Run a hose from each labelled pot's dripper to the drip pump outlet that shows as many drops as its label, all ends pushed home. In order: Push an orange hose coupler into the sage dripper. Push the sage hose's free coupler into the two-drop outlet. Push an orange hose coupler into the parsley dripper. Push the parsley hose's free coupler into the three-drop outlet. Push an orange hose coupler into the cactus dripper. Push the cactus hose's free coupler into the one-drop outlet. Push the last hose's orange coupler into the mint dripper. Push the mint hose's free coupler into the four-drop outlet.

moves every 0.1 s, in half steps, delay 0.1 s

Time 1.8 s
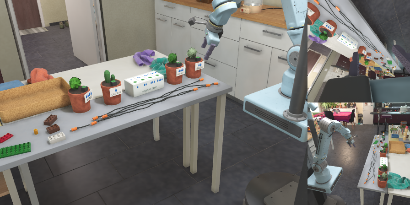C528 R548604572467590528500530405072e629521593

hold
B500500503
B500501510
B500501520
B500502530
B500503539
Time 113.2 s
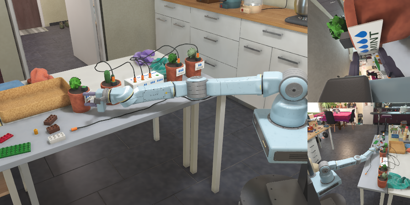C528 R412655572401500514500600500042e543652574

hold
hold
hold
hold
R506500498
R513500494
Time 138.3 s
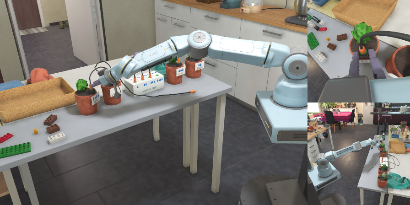C528 R425643571417550523526500597022e545602578

R558488485493500471500
R559486484492500467500
R563484482492500467500
R571482481492500467500e523460523
R577480479492498467500
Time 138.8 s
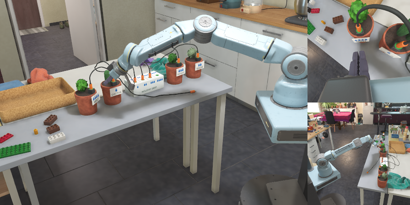C528 R442639567433572519526499596002e550587585

R578468490494494470500
R577458503498490468500
R577456520499488467500
R576464530499488467500
R581476541499488467500
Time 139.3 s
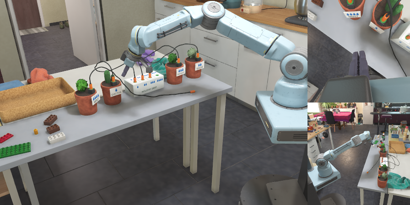C528 R463629568456589513519495598002e559574592

R583490548499486467500
R584506552498486468500
R582520553499488470500e536498550
R585530554500488471500
R584540552500490471500
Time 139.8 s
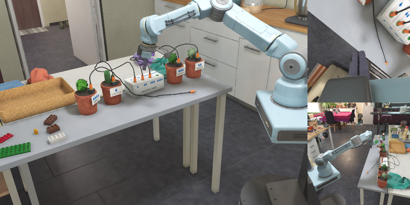C528 R486630582482598509505492600002e570569604

R582544553498490472500
R581546551499490474500
R581548551499490474500
R580550550499490474500
R578550551500490471500
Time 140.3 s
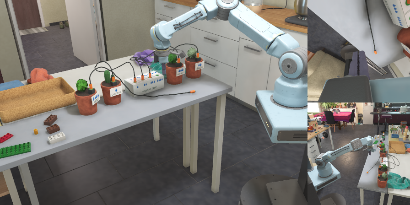C528 R508642596506600508494493600002e580570616

R578548551500488471500
R576544548500488471500e523524530
R574542549500490471520
R567542542500490471500
R555540535500488471500
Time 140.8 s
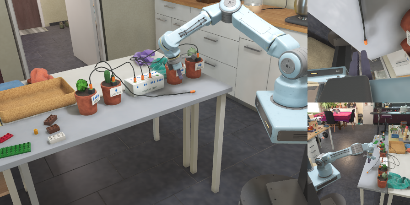C528 R530655610532594509482497598011e586576625

R541544525500490476500
R525548515502494484500
R512542507500498493500
R505534504
R501516502
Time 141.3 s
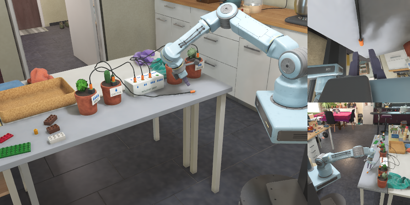C528 R538667615546588511476500597022e585583627

hold
hold
R510510500
R520522501500502500500
R522530504500504500500
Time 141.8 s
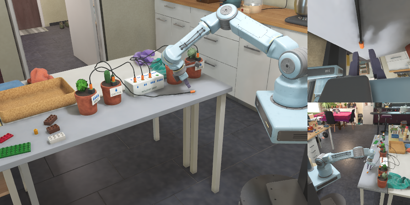C528 R539670615545588511476500597022e585585628

R518530502500504500500
R513528501e505522511
R508524502e504520509
R506518501e502516506
R504512499
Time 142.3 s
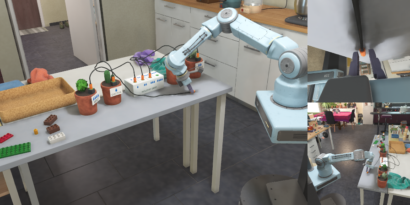C528 R543677615546588510478500598022e587589631

R503508501
hold
hold
R498500501500500500478
hold
hold
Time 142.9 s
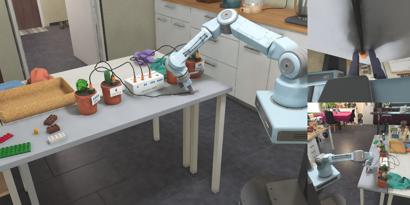C528 R544678615546588510478500598022e587591631

hold
hold
hold
hold
hold
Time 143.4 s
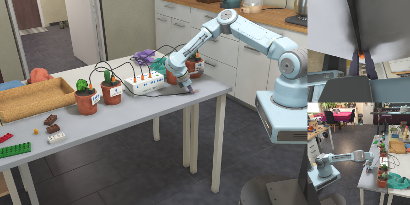C528 R544678615546588510478500598012e587591631

R497480499
R494458499501500502500
R487442499504498507500
R479438505506494513500
R474442508509492523500
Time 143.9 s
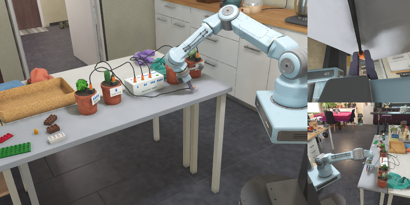C528 R542671615544589512477498597012e588585630

R472452512513490530500e534468508
R470464513515490533500
R467470512516492535500
R468474510515494536500
R468476510515494536500
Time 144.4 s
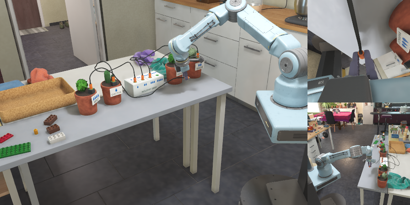C528 R534658618517595526472479594012e596576631

R471480510515498536500e525498512
R470482509514500534500
R470482509515502536500
R471480507513504537500
R473482506512506535500e516504509
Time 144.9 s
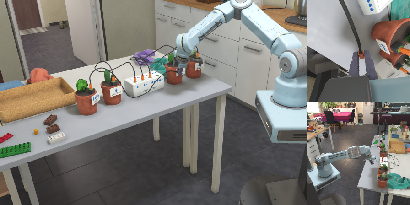C528 R526653621485591539482458589012e602574633

R473484506512506535500e508510509
R473484506510508537500e504510507
R476482507509512535500e502510506
R476486507506514534500e498514504
R475486505506514534500e492514503
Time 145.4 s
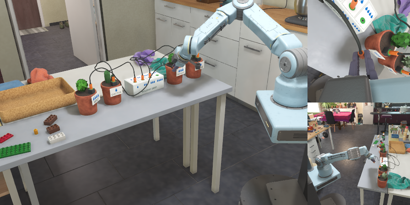C528 R518648623459576551505447584012e604576635

R477486506505516535500e489518502
R478488507501518533500e489518502
R478490507500520532500e484520501
R478490507500520532500e481522501
R478492510497520531500e483524500
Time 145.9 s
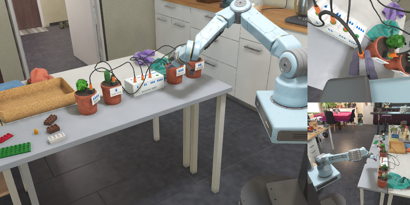C528 R512644625446559561536451579012e601580635

R479492512494522531500e483524500
R481494511494522531500e480526499
R479494512491522530500e480528499
R480498516489522529500e483528500
R479500519487522528500e487528502
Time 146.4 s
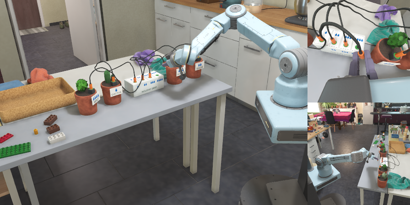C528 R506642628445546569563469571012e596587636

R479504519486522526500e487530502
R479506522487520523500e486530500
R480508523487516521500
R481510525490512517500
R481510525
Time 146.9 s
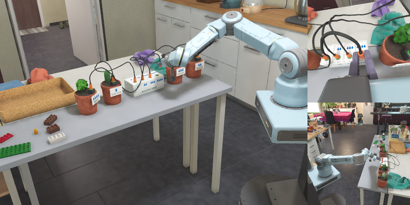C528 R500643633448542574580495559012e593595636

R483510521499502503500
R490506514
hold
R500500500
hold
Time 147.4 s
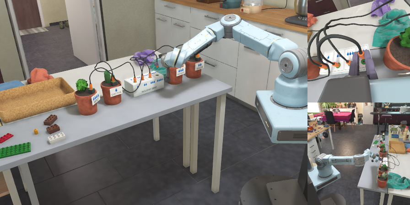C528 R496645638448542575582500557012e592598636

R500502500
R499512498e498512501
R499524498e497524502
R499530498501500502500
R499534498
R500532500
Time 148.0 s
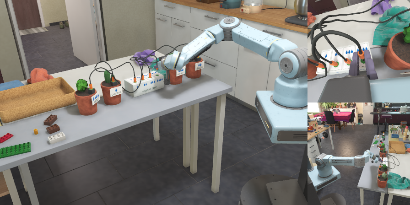C528 R496650638448541575582500557012e591602636

R498524501
R500518500
R500518500e498518501
R500516500e498520501
R500522500
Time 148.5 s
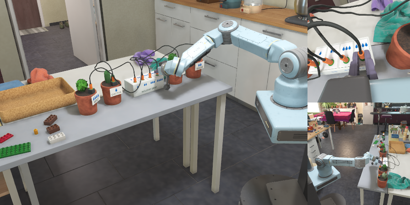C528 R496656638448540575582500557012e590606636

R500526500
R500532500
R500536500
R500540500
R500540500
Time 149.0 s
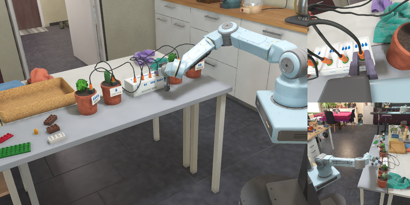C528 R496656638447537577582499557012e589608636

hold
hold
R500524500496500498500
R500516500499500498500
R500510500
R500504500497500499500
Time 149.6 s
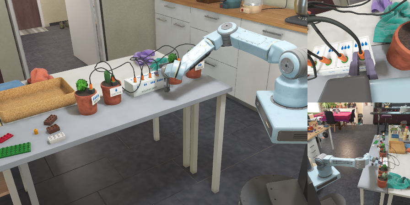C528 R496657638447537577582499557012e589608636

R500502500e501508502
R500502500499500498510e501508502
Re500502500
hold
hold
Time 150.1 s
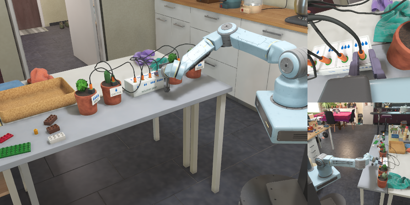C528 R496658638448538576582499557023e589609636

R502498499
R503494493
R505490487500500500506
R512486475
R521482467
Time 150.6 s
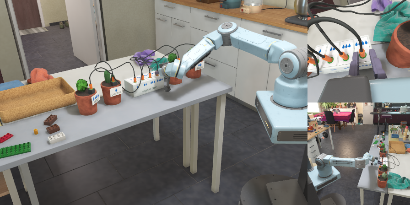C528 R497656636448538576582499557027e589607636

R531470453e502482499
R538460443e501478497
R544452436
R548446431
R543448435500502500500e492446484
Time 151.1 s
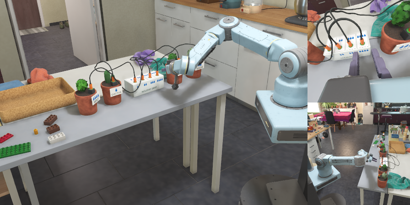C528 R507646621447538576582499557029e590600635

R537454444e489450481
R530462455e491452480
R522470465
R511484480
hold
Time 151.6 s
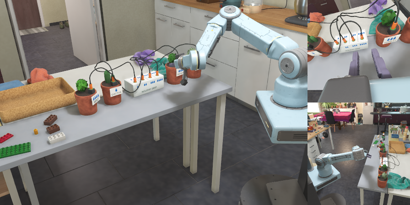C528 R516635608448538577582499557029e588587630

R500500500
hold
hold
hold
hold
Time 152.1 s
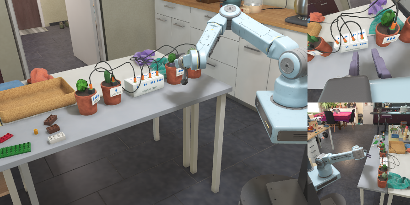C528 R516635607448538577583499556029e588585630

hold
hold
hold
hold
hold
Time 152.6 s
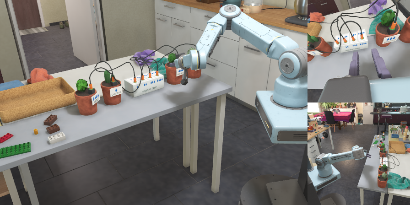C528 R516635607448538577583499556029e588585630

done
